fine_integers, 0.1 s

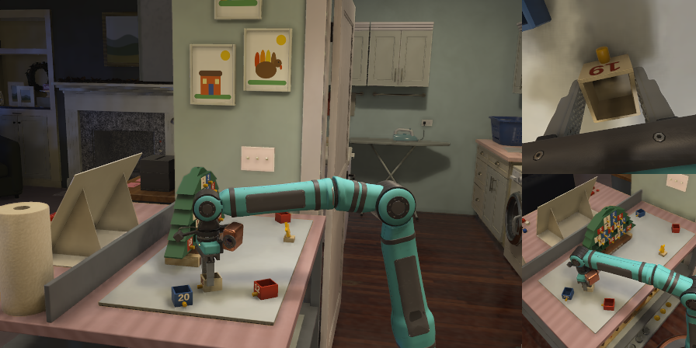R 670 283 45, 0 0 -100, 62 -78 0, 49. Base. Camera 71 1576 638, 31 -93 -19, -95 -32 2
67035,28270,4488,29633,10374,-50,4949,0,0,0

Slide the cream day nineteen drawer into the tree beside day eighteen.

67088,27956,4836,29296,11271,-70,4361,1,-1,0
